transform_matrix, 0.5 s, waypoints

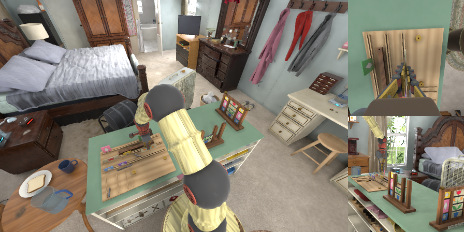R 570 -48 146, 1 0 -100, -97 26 -1, 3. Base. Camera 43 140 953, 56 -45 -69, -63 -78 0
matrix: -0.257 -0.966 0.009 0.570 -0.966 0.257 0.001 -0.048 -0.003 -0.009 -1.000 0.146; gripper: 0.003
base: 0.000 0.000 0.000

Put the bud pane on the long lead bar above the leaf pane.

matrix: -0.258 -0.966 -0.008 0.494 -0.966 0.258 -0.033 -0.212 0.034 -0.001 -0.999 0.231; gripper: 0.000
